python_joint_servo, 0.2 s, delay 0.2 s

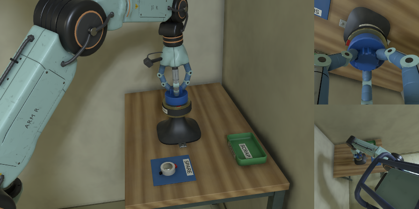R joints -53 34 63 -9 75 -33, 370 472 169, 1 2 -100, 5 100 2, 35, tips 0 -25 146, 22 14 146, -21 13 146. Torso joints 144. Base. Camera 311 -345 584, -1 87 -50, 100 -4 -8
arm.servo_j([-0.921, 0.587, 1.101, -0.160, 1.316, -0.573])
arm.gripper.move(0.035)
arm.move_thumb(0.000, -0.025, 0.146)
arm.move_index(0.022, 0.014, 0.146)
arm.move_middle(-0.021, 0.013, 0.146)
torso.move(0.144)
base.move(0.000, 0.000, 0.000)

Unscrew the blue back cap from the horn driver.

arm.servo_j([-0.922, 0.580, 1.108, -0.163, 1.310, -1.479])
arm.gripper.move(0.020)
arm.move_thumb(0.000, -0.015, 0.142)
arm.move_index(0.007, 0.004, 0.139)
arm.move_middle(-0.006, 0.004, 0.139)
